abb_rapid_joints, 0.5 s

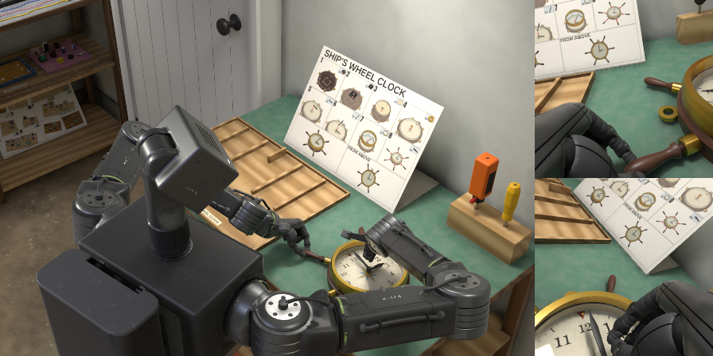R joints 87 44 -107 103 56 -39 62, 550 -101 862, -5 20 -98, 95 31 1, 0, tips 13 38 100, 20 44 104, 4 34 101, -8 35 51, -18 34 46. L joints 81 39 -113 111 20 -48 125, 516 53 817, 7 -47 -88, -99 -15 0, 3, tips 15 -27 104, 16 -48 105, 5 -37 56, -8 -35 50, -18 -34 45. Torso joints 686. Base. Camera -530 -652 2054, 61 48 -63, 61 -79 -1
T_ROB_R: MoveAbsJ [86.6,44.3,-106.5,103.1,56.0,-39.3,62.3], vmax, fine, tool0;
T_ROB_R: g_MoveTo 0.0;
T_ROB_R: Set_thumb [13.4,38.2,99.9];
T_ROB_R: Set_index [19.6,43.8,104.4];
T_ROB_R: Set_middle [4.1,34.4,101.3];
T_ROB_R: Set_ring [-8.1,34.9,50.5];
T_ROB_R: Set_little [-18.2,33.9,45.7];
T_ROB_L: MoveAbsJ [80.7,38.9,-113.4,110.9,20.2,-47.8,125.3], vmax, fine, tool0;
T_ROB_L: g_MoveTo 2.9;
T_ROB_L: Set_thumb [15.1,-27.0,104.4];
T_ROB_L: Set_index [16.0,-47.6,105.4];
T_ROB_L: Set_middle [5.4,-37.2,56.2];
T_ROB_L: Set_ring [-8.0,-34.9,49.6];
T_ROB_L: Set_little [-17.7,-34.3,45.0];
Set_torso [686.3];
Set_base [0.0,0.0,0.0];

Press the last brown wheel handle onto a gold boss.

T_ROB_R: MoveAbsJ [86.0,44.0,-106.9,102.6,55.9,-39.1,62.3], vmax, fine, tool0;
T_ROB_R: g_MoveTo 0.4;
T_ROB_R: Set_thumb [10.2,36.4,100.5];
T_ROB_R: Set_index [19.4,43.9,104.6];
T_ROB_R: Set_middle [3.2,40.5,105.3];
T_ROB_R: Set_ring [-8.2,34.8,49.8];
T_ROB_R: Set_little [-18.0,33.9,45.7];
T_ROB_L: MoveAbsJ [80.4,36.2,-112.8,110.0,21.0,-49.4,125.2], vmax, fine, tool0;
T_ROB_L: g_MoveTo 0.0;
T_ROB_L: Set_thumb [18.2,-55.7,91.5];
T_ROB_L: Set_index [19.6,-20.5,90.2];
T_ROB_L: Set_middle [5.5,-37.2,53.5];
T_ROB_L: Set_ring [-8.2,-35.9,46.8];
T_ROB_L: Set_little [-17.8,-35.3,43.0];
